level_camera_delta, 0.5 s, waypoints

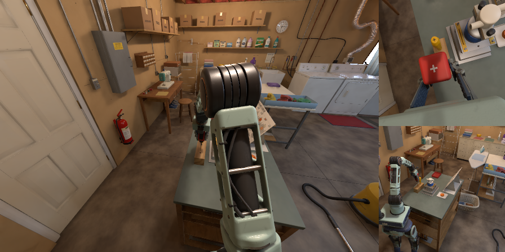R 79 521 639, 8 92 38, 98 0 -21, 41. Base. Camera 741, 0 56 83, 100 0 0

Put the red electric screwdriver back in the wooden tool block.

R500508498500500501490 B500500500
